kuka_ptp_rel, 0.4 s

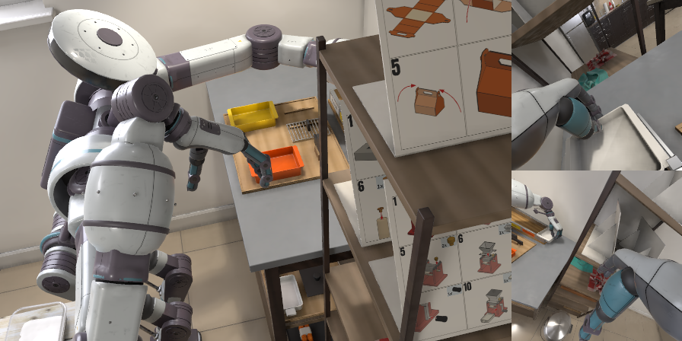R joints 131 82 -37 137 -73 110 -124, 383 -342 1305, 0 0 -100, 100 0 0, 119, tips 21 -14 152, 30 130 154, 6 130 155. L joints 116 28 -90 65 123 -63 -59, 873 45 918, -3 -7 -100, -7 100 -6, 0, tips 20 -50 153, 32 -67 154, 9 -66 155. Torso joints 397. Base. Camera 447 -1139 2038, -1 74 -67, 99 -8 -10

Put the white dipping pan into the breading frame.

R: PTP_REL {A1 -0.14, A2 0.17, A3 -0.08, A4 0.08, A5 -0.06, A6 -0.19, A7 -0.09}
L: PTP_REL {A1 0.03, A2 4.12, A3 -0.19, A4 1.45, A5 -0.21, A6 -2.06, A7 -1.81}
L: SET_middle({middle_x -0.3, middle_y 1.4, middle_z -0.8})
SET_torso({t1 0.9})
